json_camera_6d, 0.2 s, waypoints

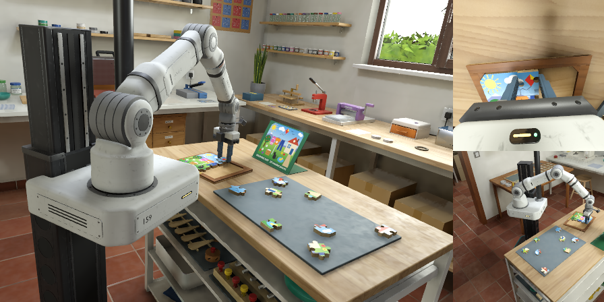R -9 27 1437, -9 95 31, 71 28 -65, 42. Base. Camera 507, 8 -95 -31
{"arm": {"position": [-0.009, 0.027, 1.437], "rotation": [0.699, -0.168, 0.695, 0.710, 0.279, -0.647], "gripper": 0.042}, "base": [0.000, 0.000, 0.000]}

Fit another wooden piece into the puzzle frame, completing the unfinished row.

{"arm": {"position": [-0.010, 0.028, 1.438], "rotation": [0.711, -0.165, 0.684, 0.699, 0.282, -0.658], "gripper": 0.032}, "base": [0.000, 0.000, 0.000]}
